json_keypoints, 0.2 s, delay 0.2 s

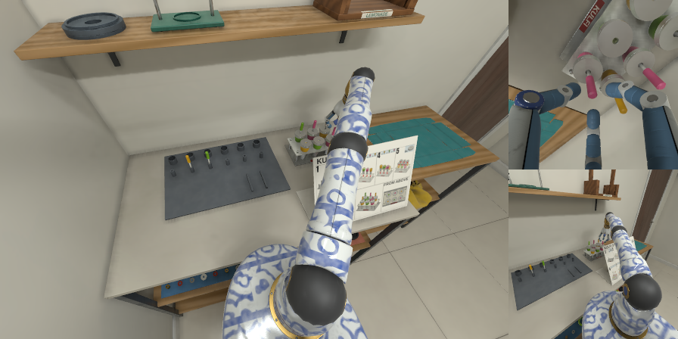R 645 -398 180, 22 -7 -97, 96 18 21, 36, tips 0 -26 146, 23 13 146, -22 13 146. Base. Head -14 50. Camera 15 133 763, 62 -15 -77, -23 -97 0
{"arm": {"points": [618.2, -390.2, 296.8, 618.0, -403.4, 174.2, 672.1, -393.1, 186.0], "thumb": [0.0, -26.2, 146.3], "index": [22.8, 13.2, 146.3], "middle": [-22.5, 13.3, 146.0]}, "base": [0.0, 0.0, 0.000], "head": [-0.237, 0.878]}

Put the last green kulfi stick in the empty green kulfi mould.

{"arm": {"points": [619.1, -370.0, 319.3, 619.3, -384.7, 197.0, 673.3, -373.4, 208.7], "thumb": [0.0, -26.3, 146.3], "index": [22.8, 13.3, 146.3], "middle": [-22.5, 13.4, 145.9]}}
